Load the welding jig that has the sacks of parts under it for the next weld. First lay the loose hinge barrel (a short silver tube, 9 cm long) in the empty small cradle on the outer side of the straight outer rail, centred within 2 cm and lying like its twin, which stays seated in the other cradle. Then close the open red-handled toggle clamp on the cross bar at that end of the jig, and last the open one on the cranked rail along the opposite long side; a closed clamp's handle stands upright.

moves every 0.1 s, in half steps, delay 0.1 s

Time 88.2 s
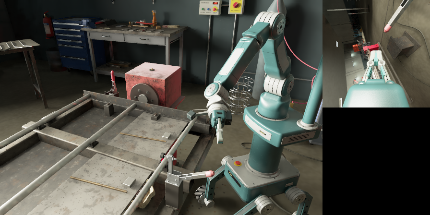C527 R545605399491534407503594534000

hold
hold
R492518498
R479544496500498500500
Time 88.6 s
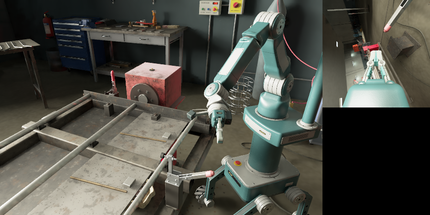C527 R545605400491534406503594534000

R467570494500496500500
R461580488498494501500
R464582477
R472572468500496500500
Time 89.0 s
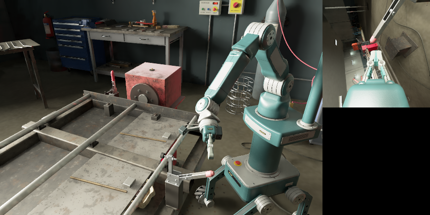C527 R538621397494534406502594534000

R484552456
R492532449
R491496457
R487466473
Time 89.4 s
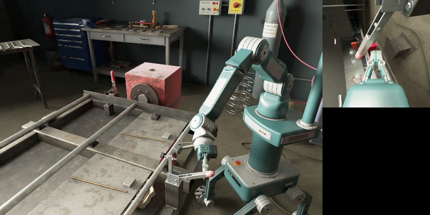C527 R534632387496534406502594534000

R485442490
R480428498
R475430505
R469440513
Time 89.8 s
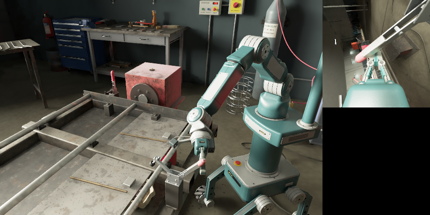C527 R530621385495534406502594534000

R459448517
R451458519
R457472518
R463482516
